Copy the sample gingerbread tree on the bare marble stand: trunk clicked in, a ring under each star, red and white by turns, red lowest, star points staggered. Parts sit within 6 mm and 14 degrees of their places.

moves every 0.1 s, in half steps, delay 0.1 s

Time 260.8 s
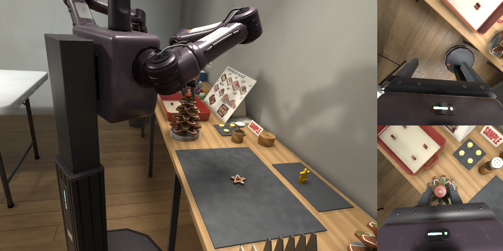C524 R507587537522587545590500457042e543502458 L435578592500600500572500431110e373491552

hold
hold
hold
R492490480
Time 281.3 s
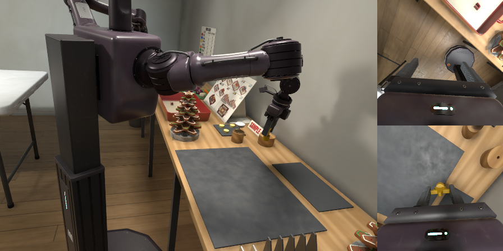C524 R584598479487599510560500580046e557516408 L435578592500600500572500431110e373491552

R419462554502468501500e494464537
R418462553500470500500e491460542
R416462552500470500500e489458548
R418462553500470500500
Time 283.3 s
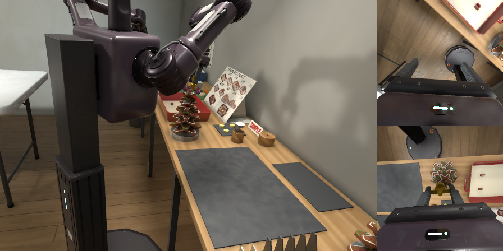C524 R510569531484599495471500596046e531487458 L435578592500600500572500431110e373491552

R499498497
hold
hold
hold
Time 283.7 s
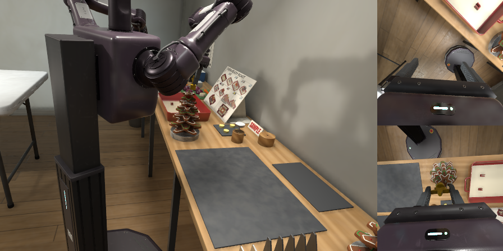C524 R510569531484599495471500596046e531487458 L435578592500600500572500431110e373491552

R503500495
R506500492
hold
hold
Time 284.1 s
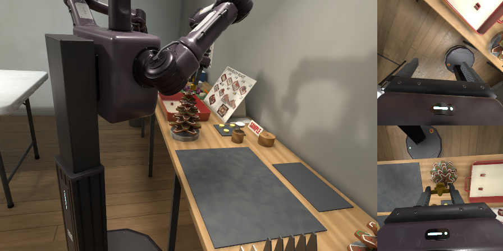C524 R511569531483599495471500596046e531487457 L435578592500600500572500431110e373491552

hold
hold
hold
hold
R485500507
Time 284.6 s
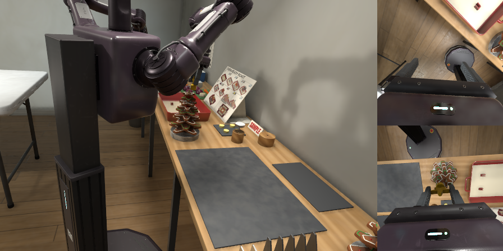C524 R511569531484599495471500596046e531487457 L435578592500600500572500431110e373491552

R474502516
R477504516
R484506509
R494510501
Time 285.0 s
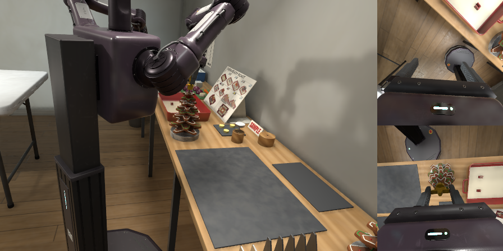C524 R506570535484599495471500596046e529488461 L435578592500600500572500431110e373491552

R499512497
R501508496
hold
hold
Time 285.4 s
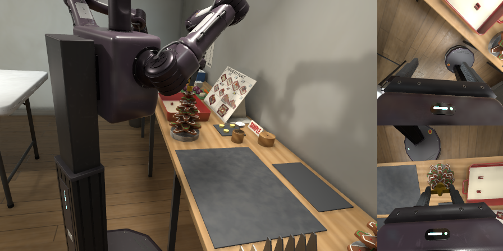C524 R506572535483599495471500596046e530489462 L435578592500600500572500431110e373491552

hold
hold
R501506496
R501512496
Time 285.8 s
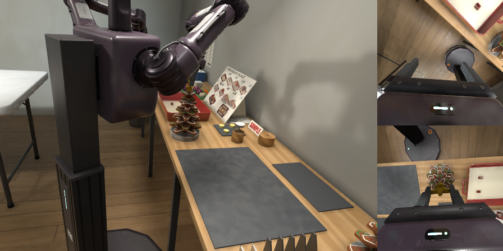C524 R506572535484599495471500596046e530489462 L435578592500600500572500431110e373491552

R501514496
R501510496500500500514
R499504497
R499500497
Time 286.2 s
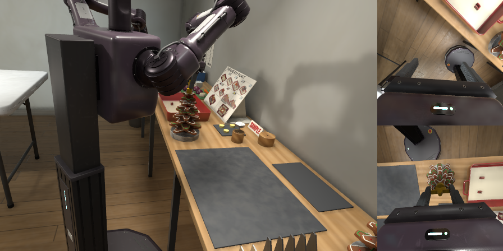C524 R506575535484599495471500596046e530491462 L435578592500600500572500431110e373491552

hold
hold
hold
hold
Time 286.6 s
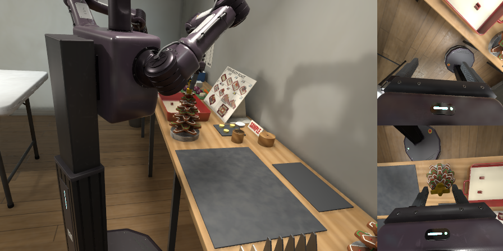C524 R506575535484599495471500596060e531491462 L435578592500600500572500431110e373491552

hold
R502480497
R503458495
R507438483
R513430467e479458464
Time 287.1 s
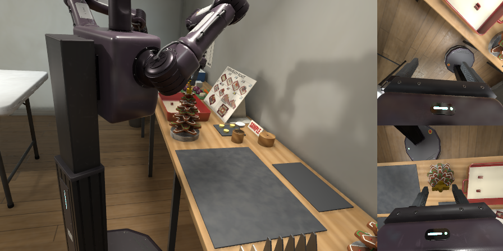C524 R507567534484599495471500596060e528487459 L435578592500600500572500431110e373491552

R515452435e501464438
R519484406e530482421
R519500394
R519502394
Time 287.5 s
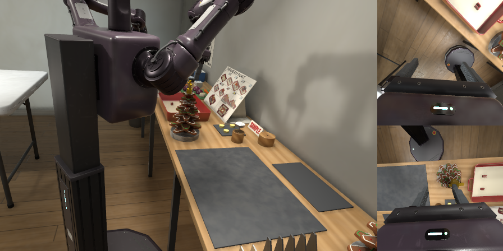C524 R511561516484599496471500596060e533482442 L435578592500600500572500431110e373491552

R518500396
R516500402
R511500420
R509500445
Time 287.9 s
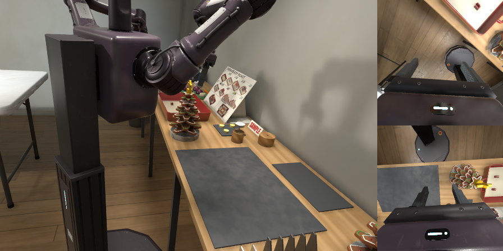C524 R514561496484599496472499596060e539484423 L435578592500600500572500431110e373491552

R505500472
R502502489
hold
hold
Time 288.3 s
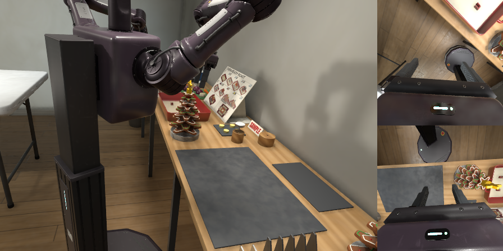C524 R514561493484599495471500596060e539484420 L435578592500600500572500431110e373491552

R498498496
hold
hold
hold
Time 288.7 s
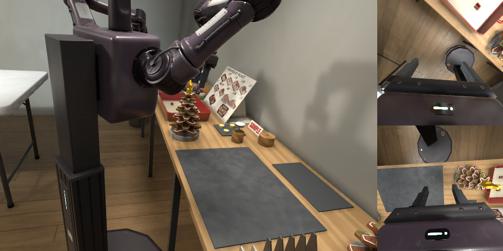C524 R514561493484599495471500596060e539484420 L435578592500600500572500431110e373491552

hold
hold
hold
hold
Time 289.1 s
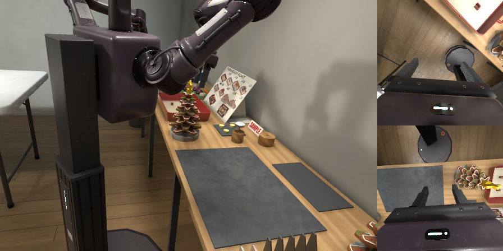C524 R514561493484599495471500596060e539484420 L435578592500600500572500431110e373491552

hold
hold
hold
hold
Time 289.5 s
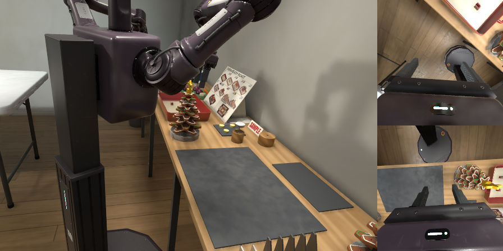C524 R514561493484599495471500596060e539484420 L435578592500600500572500431110e373491552

done
